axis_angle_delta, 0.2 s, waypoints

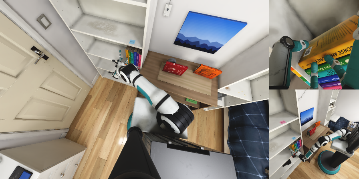R 684 429 43, 98 -12 -17, -12 -99 0, 50, tips 0 -32 146, 113 -37 129, 19 28 148, -19 27 146, -113 -36 129. Base. Camera -2 199 904, 36 5 -93, 16 -99 0

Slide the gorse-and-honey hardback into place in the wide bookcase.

position: -2.8 -1.5 0.0; gripper: 5.1; thumb: 0.0 0.0 0.0; index: -0.1 0.1 0.1; middle: 0.0 0.0 -0.1; ring: 0.0 0.0 0.0; little: 0.1 0.0 0.1
base: 0.0 0.0 0.0
